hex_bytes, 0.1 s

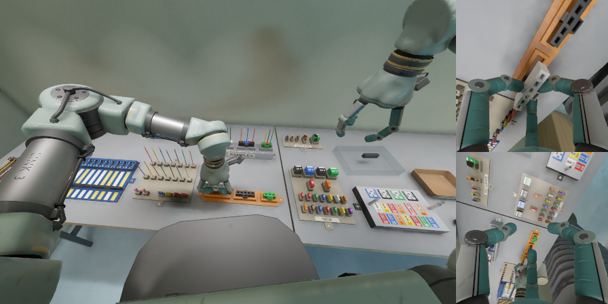R 336 272 323, 0 100 0, -28 0 -96, 58, tips 0 -37 146, 32 19 147, -32 18 147. L -42 504 275, -2 100 -5, 83 -1 -55, 20, tips 0 17 131, 18 -12 131, -14 -8 133. Base. Camera 561, 0 74 67, 100 0 0

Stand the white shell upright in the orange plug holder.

8008008008008008009788008008008008008008008008007FB801809800800800F7A800800800800800800800800800800800800
